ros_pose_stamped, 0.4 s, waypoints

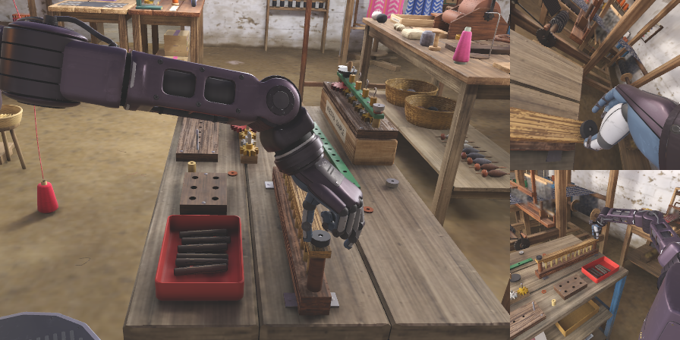R 543 -558 124, 0 0 -100, 71 -71 0, 28, tips 3 9 104, 13 62 105, 5 37 62, -9 34 56, -18 33 50. Base. Camera 219 -1012 482, 37 82 -43, 92 -39 5
pose: {position: {x: 0.5432, y: -0.5585, z: 0.1239}, orientation: {x: -0.923, y: -0.384, z: -0.002, w: 0.001}}
gripper: {position: 0.0279}
thumb: {thumb_x: 0.0028, thumb_y: 0.0091, thumb_z: 0.1038}
index: {index_x: 0.0129, index_y: 0.0625, index_z: 0.1055}
middle: {middle_x: 0.0050, middle_y: 0.0367, middle_z: 0.0621}
ring: {ring_x: -0.0087, ring_y: 0.0337, ring_z: 0.0556}
little: {little_x: -0.0177, little_y: 0.0330, little_z: 0.0500}
base: {forward: 0.0000, left: 0.0000, turn_left: 0.000}

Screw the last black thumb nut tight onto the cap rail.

pose: {position: {x: 0.5219, y: -0.5448, z: 0.1239}, orientation: {x: -0.923, y: -0.384, z: -0.004, w: 0.001}}
gripper: {position: 0.0193}
thumb: {thumb_x: 0.0134, thumb_y: 0.0168, thumb_z: 0.1049}
index: {index_x: 0.0129, index_y: 0.0622, index_z: 0.1055}
middle: {middle_x: 0.0048, middle_y: 0.0367, middle_z: 0.0613}
ring: {ring_x: -0.0087, ring_y: 0.0336, ring_z: 0.0555}
little: {little_x: -0.0182, little_y: 0.0330, little_z: 0.0502}
base: {forward: 0.0004, left: 0.0002, turn_left: 0.003}
